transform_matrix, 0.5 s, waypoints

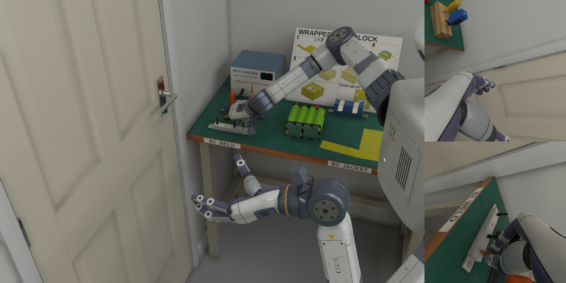R 400 -683 45, -24 -51 -82, 90 -44 1, 0, tips 15 36 125, 17 52 126, 6 44 70, -10 40 62, -21 39 56. L 559 103 447, 53 -84 8, -78 -45 44, 96, tips 15 12 123, 21 -106 124, 4 -106 125, -13 -107 122, -28 -104 102. Camera 607 836 1073, -5 -81 -59, -99 10 -6
right matrix: 0.363 0.899 -0.243 0.400 0.741 -0.437 -0.510 -0.683 -0.565 0.005 -0.825 0.045; gripper: 0.000; thumb: 0.015 0.036 0.125; index: 0.017 0.052 0.126; middle: 0.006 0.044 0.070; ring: -0.010 0.040 0.062; little: -0.021 0.039 0.056
left matrix: 0.333 -0.777 0.534 0.559 0.296 -0.451 -0.842 0.103 0.895 0.438 0.079 0.447; gripper: 0.096; thumb: 0.015 0.012 0.123; index: 0.021 -0.106 0.124; middle: 0.004 -0.106 0.125; ring: -0.013 -0.107 0.122; little: -0.028 -0.104 0.102

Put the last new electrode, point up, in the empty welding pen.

right matrix: 0.363 0.899 -0.244 0.400 0.741 -0.437 -0.510 -0.683 -0.565 0.005 -0.825 0.076; thumb: 0.016 0.042 0.123; index: 0.017 0.052 0.124; middle: 0.006 0.044 0.069; ring: -0.010 0.040 0.063
left matrix: 0.333 -0.777 0.534 0.559 0.296 -0.452 -0.842 0.103 0.895 0.438 0.079 0.447
